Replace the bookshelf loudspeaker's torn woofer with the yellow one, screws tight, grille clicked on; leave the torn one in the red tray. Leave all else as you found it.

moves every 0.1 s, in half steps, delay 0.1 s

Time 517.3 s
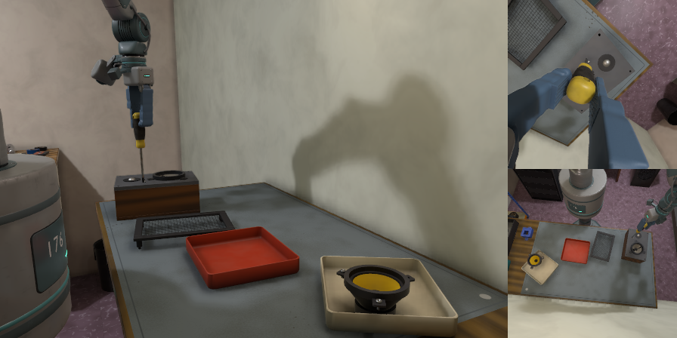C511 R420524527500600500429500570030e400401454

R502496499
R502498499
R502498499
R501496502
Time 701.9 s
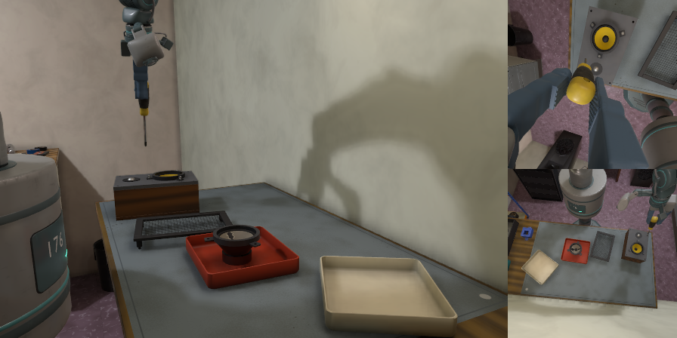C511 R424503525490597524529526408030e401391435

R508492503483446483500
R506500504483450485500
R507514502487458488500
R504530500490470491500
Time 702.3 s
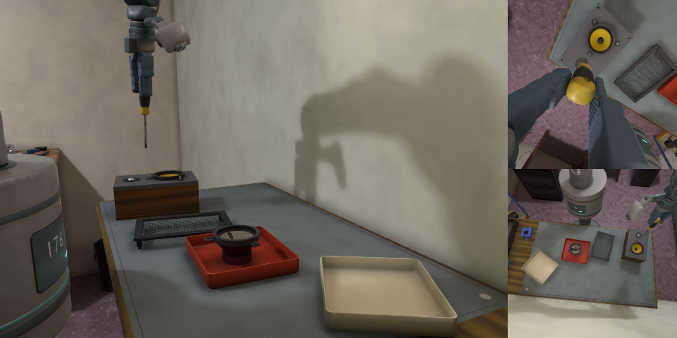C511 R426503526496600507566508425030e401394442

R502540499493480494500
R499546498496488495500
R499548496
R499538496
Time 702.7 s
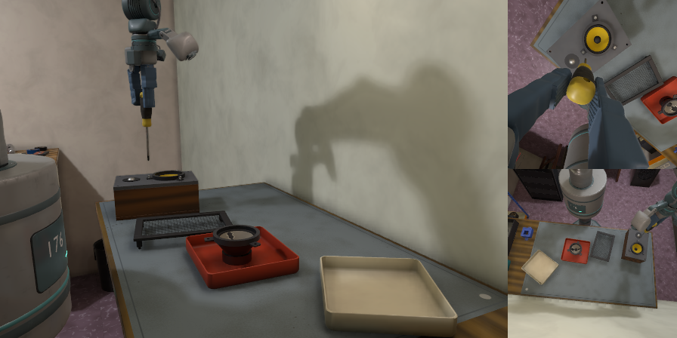C511 R427512527500600500578500438030e402398449

R499526498
R499510498
hold
hold
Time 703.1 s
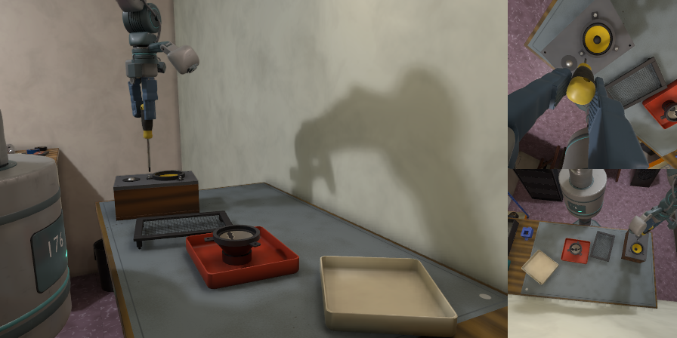C511 R427518527500600501578500438030e403400452

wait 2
R497496497
hold
R497496497498498501500
hold
R499498496500500500500
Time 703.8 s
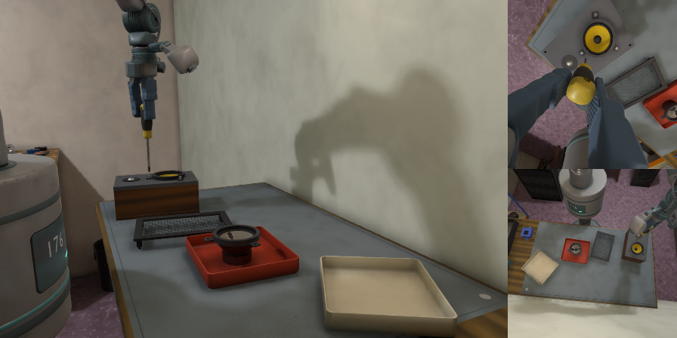C511 R427518527500600500579500438030e403400452

hold
R499500496
R497508497
R497514497
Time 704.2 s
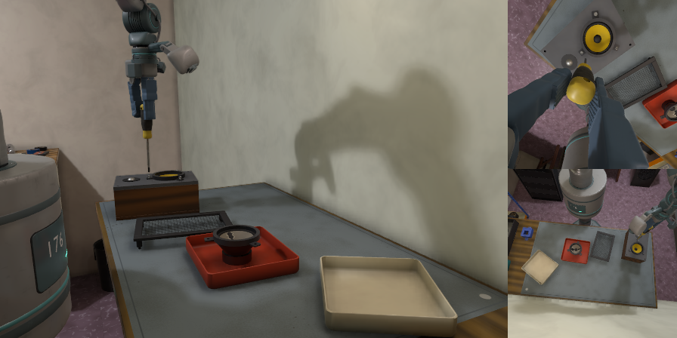C511 R427518527500600500579500438030e403400452

R497514497
R497508497
hold
hold
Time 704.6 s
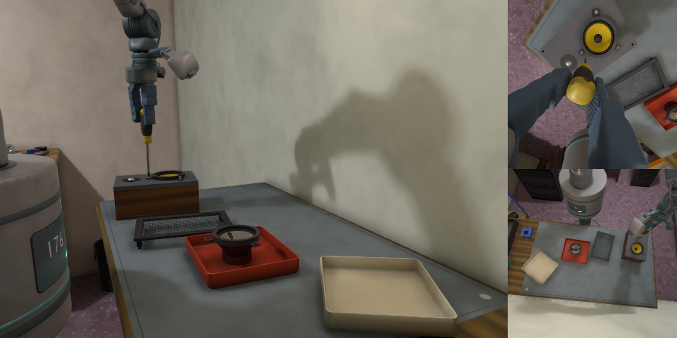C511 R427522527500600500579500438030e403401454

hold
R499498498
R499502498
R499504496
R497504497
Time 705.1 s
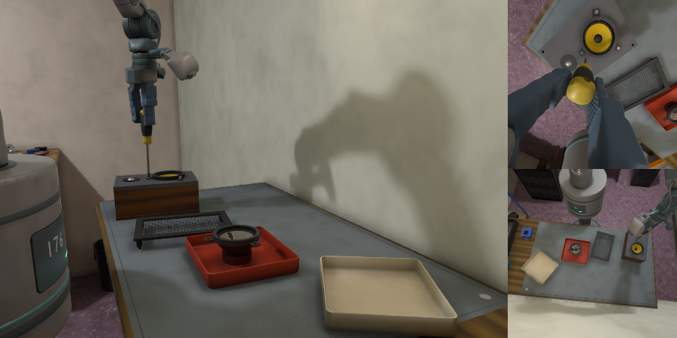C511 R427522527500600500579500438030e403401454

R497504497
R499506498
R499506498
R499496498
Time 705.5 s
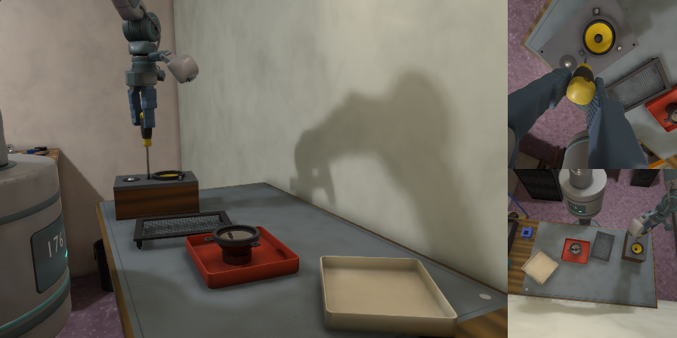C511 R427524527500600500579500438030e404402454

hold
hold
hold
hold
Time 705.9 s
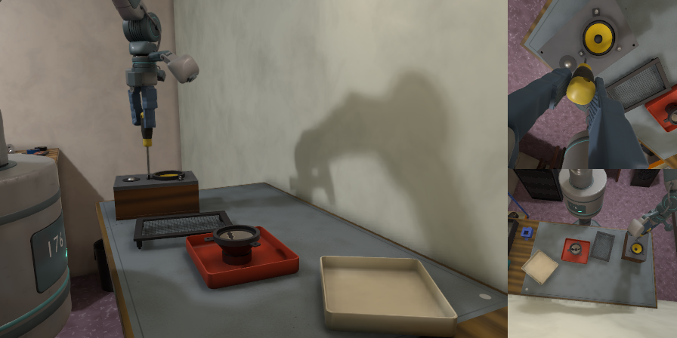C511 R427524527500600500579500438030e404402455

hold
R499496496
R497488497
R496480500
R497478508
R495482515
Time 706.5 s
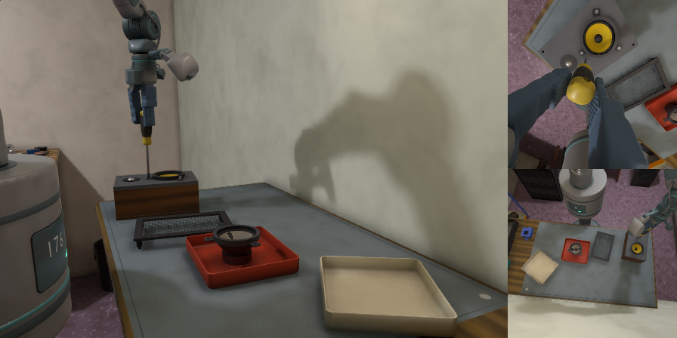C511 R427522527500600500579500438030e403401454

R496490517
R495496515
R497498508
hold
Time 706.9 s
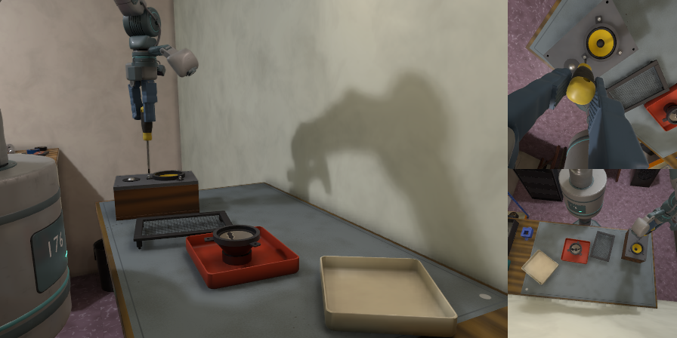C511 R426520531500600500579500438030e403402455

hold
hold
hold
R497500497
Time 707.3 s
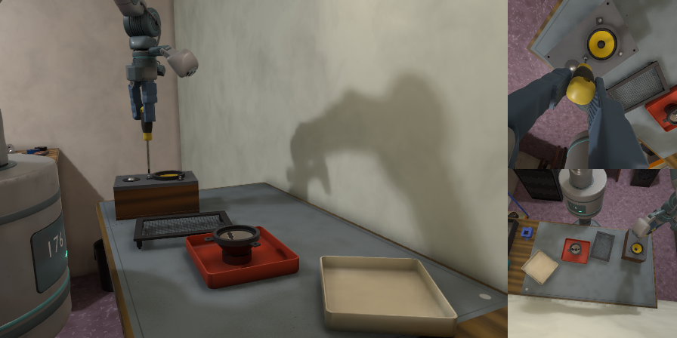C511 R426520531500600500579500438030e403403456

R497502497
R497504499
R497504499
R497504499
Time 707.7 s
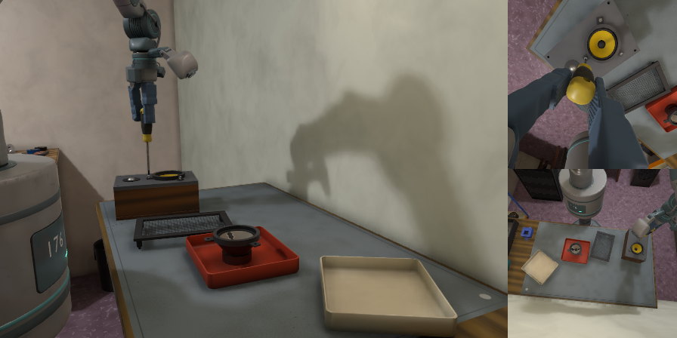C511 R426521531500600500579500438030e403403456

R499504496
hold
hold
R499502498500500500500
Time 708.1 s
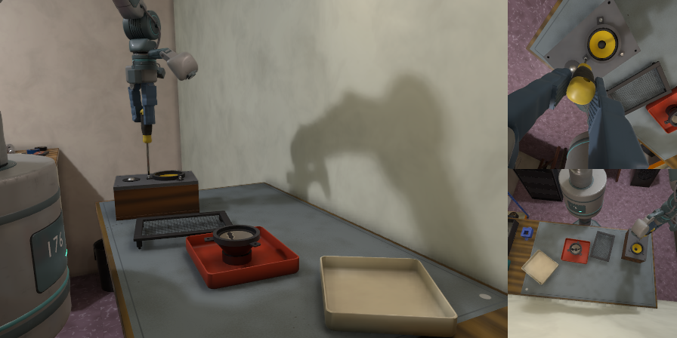C511 R426522531500600500579500438030e403403456

hold
R497502497500508500500
R489502494500550500500
R479502491500592500500
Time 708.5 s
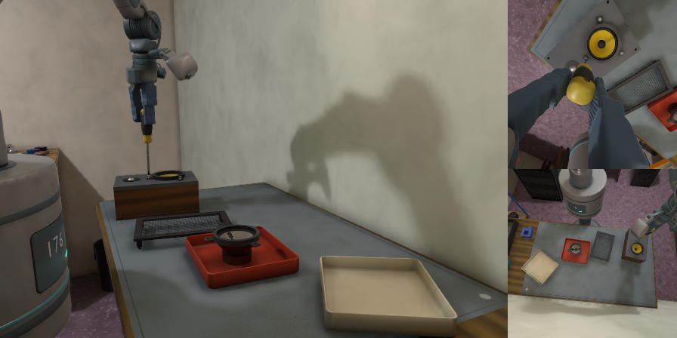C511 R426522531500600500574500433030e403403456

R476502494500610500500
R475502497501614502500
R475502503501616504500
R479502506501616504500
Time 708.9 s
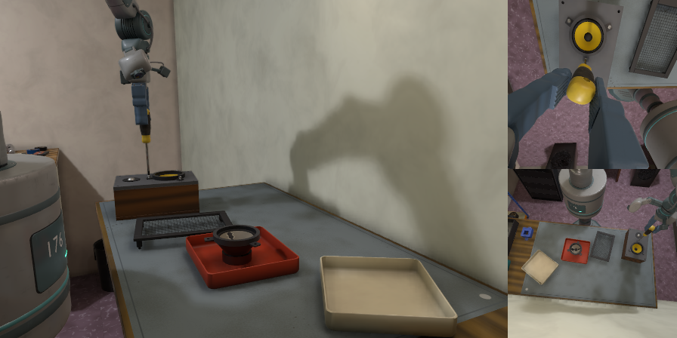C511 R422522530502600500511500401030e401402456

R483502511501614504500
R485502512501614502500
R489502515501614502500
R492502518503614501500
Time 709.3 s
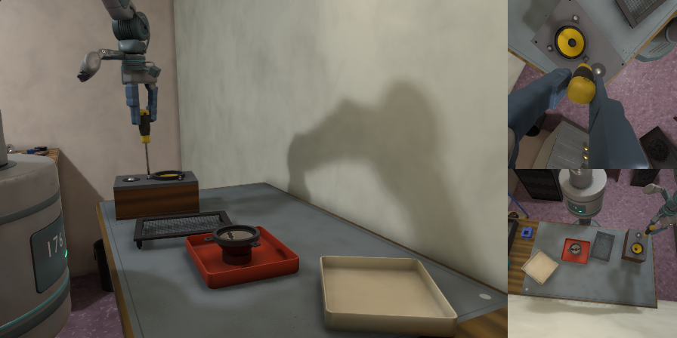C511 R418522533501600499423500436030e400403457

R497502519503616501500
R502502516503616501500
R506502515503614501500
R510502513503614501500
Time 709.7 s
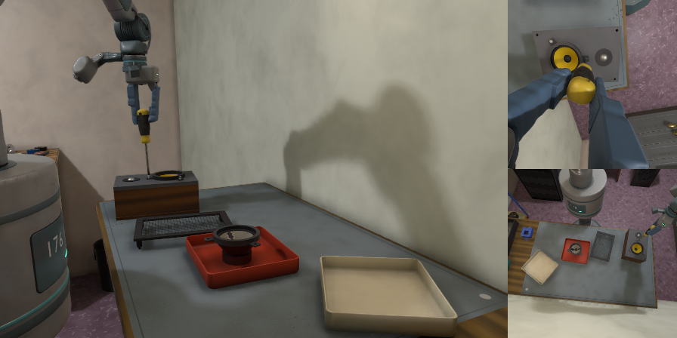C511 R418522538500600499402500517030e400406460

R513502510503614501500
R516502507502616499500
R518502502502616499500
R518502497502614499500
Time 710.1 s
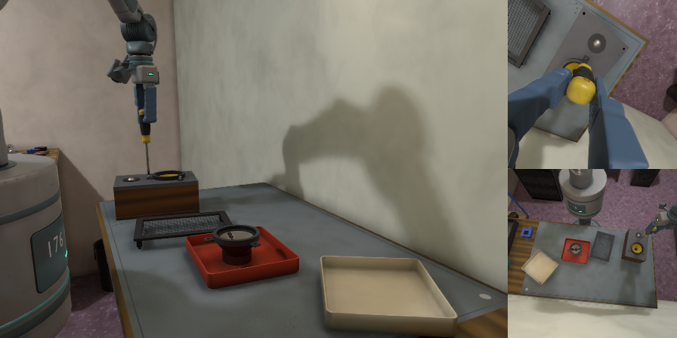C511 R421522540500600500450500587030e401408462

R517502493500614500500
R517502489500616500500
R514502486499616498500
R512502482499614498500
